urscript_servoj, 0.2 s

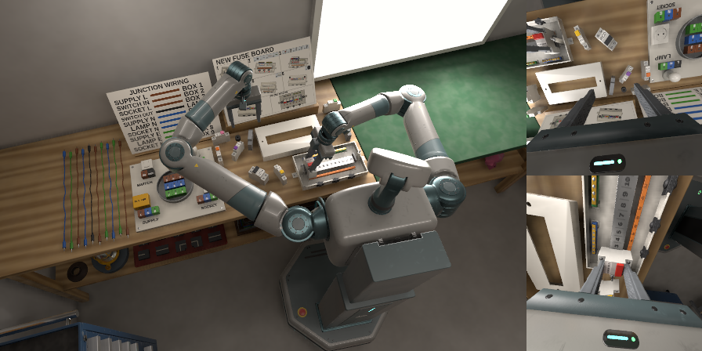R joints 83 13 -82 123 -97 85 15, 415 89 82, -1 26 -97, -100 -7 0, 44. L joints 110 54 -92 104 -75 101 -125, 566 327 237, 0 0 -100, -6 100 0, 92. Torso joints 617. Base. Camera -301 381 1408, 46 -6 -88, -18 -98 -3
servoj([1.4427, 0.2281, -1.4327, 2.1446, -1.6930, 1.4771, 0.2628]) # right
rq_move(167) # right
servoj([1.9165, 0.9385, -1.5971, 1.8223, -1.3067, 1.7603, -2.1743]) # left
rq_move(71) # left
set_torso([0.617])
set_base([0.000, 0.000, 0.0000])

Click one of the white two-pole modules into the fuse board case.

servoj([1.4467, 0.2262, -1.4294, 2.1432, -1.6837, 1.4810, 0.2628]) # right
rq_move(187) # right
servoj([1.9169, 0.9399, -1.5969, 1.8267, -1.3069, 1.7597, -2.1714]) # left
